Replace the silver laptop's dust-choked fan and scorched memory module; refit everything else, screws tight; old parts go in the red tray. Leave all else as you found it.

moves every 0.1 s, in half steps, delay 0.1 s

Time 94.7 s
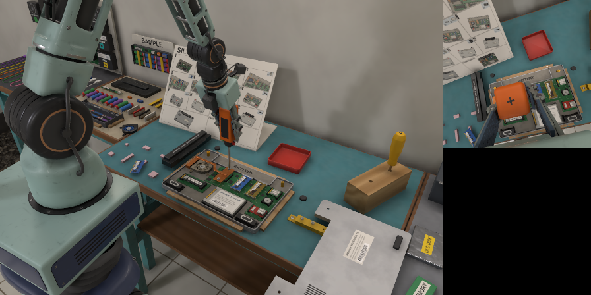C536 R503640468519594529582502442041e461502409

hold
R499508498
R499500498
R499486498
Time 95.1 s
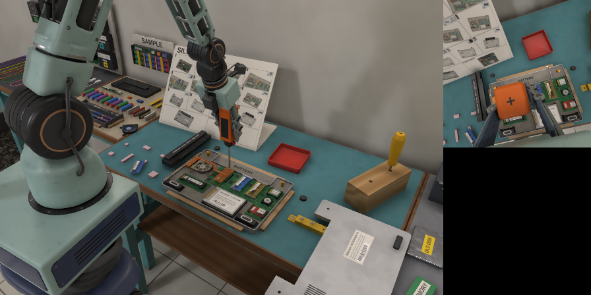C536 R503640469519594529582502442041e461502409

R498472497
R489468485
R478472469
R469484454
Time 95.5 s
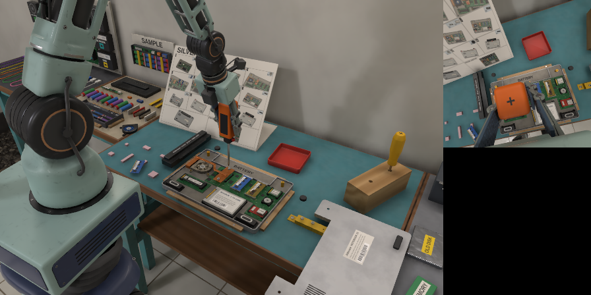C536 R502636467518594529582502442041e458500406

R464496447
R472508458
R486514478
R494510492
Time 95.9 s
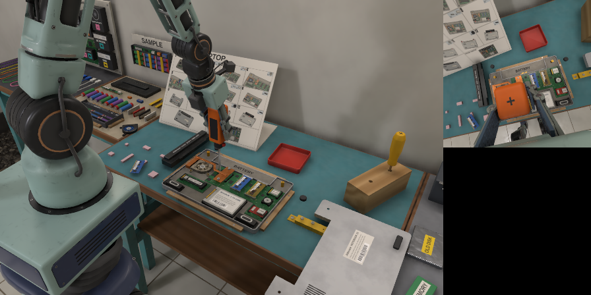C536 R496635458519594529582502442041e454496399

hold
hold
hold
hold
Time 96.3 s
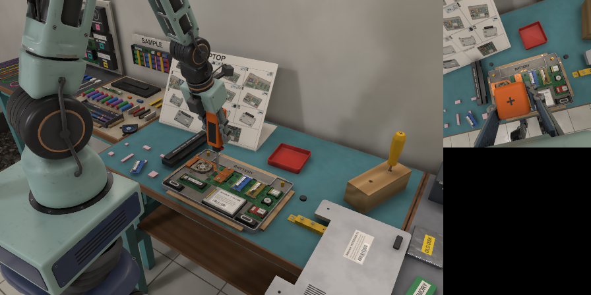C536 R495636456518594529582502442041e455496400

R498510501
R497522500
R499526498
R499522498
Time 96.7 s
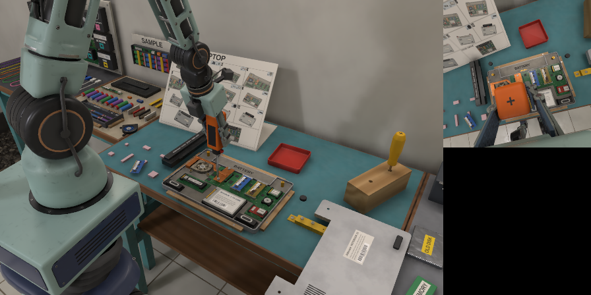C536 R494639456518594529582502442041e456497402

R499512498
hold
hold
hold
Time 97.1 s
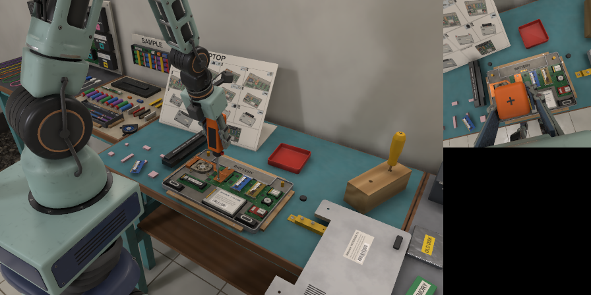C536 R495641457519594529582502442041e458498403

hold
hold
hold
hold
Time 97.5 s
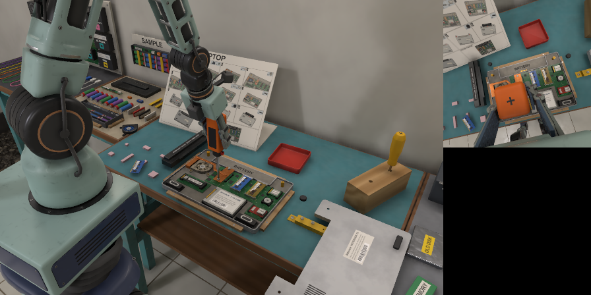C536 R495641457519594529582502442041e458498403

hold
hold
hold
R498510497
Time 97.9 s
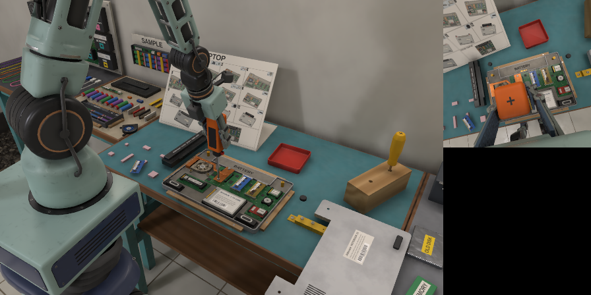C536 R495641457519594529582502442041e458498403

hold
hold
hold
hold
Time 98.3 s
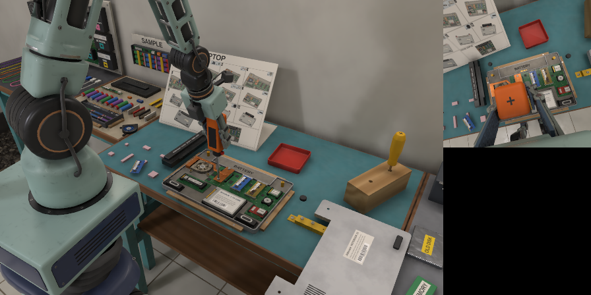C536 R495641456519594530582502442041e458498403

hold
hold
hold
hold
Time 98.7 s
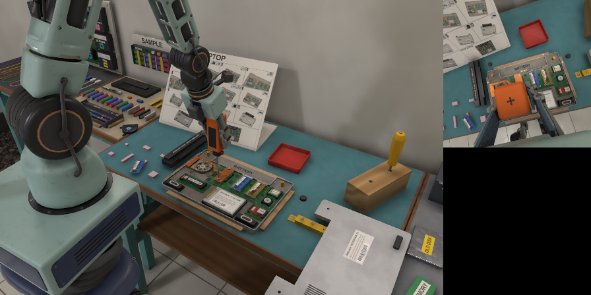C536 R495641456519594530582502442041e458498403

hold
hold
hold
hold
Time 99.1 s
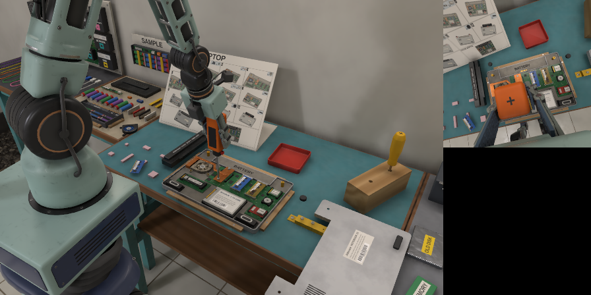C536 R495640456519594530582502442041e458498403

hold
hold
hold
hold
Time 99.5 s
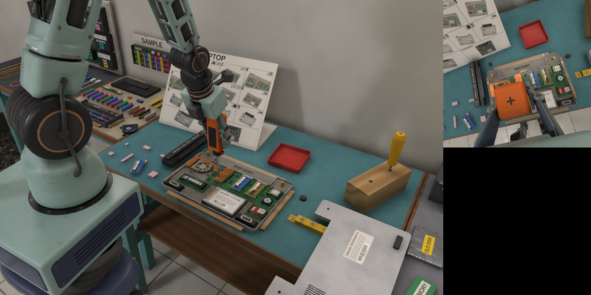C536 R495640457519594530582502442041e458498403

hold
hold
hold
hold
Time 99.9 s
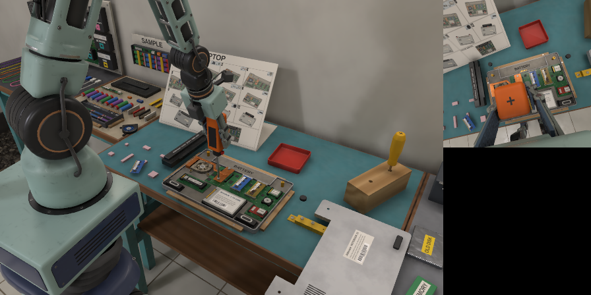C536 R495640457519594530582502442041e458498403

hold
hold
hold
hold
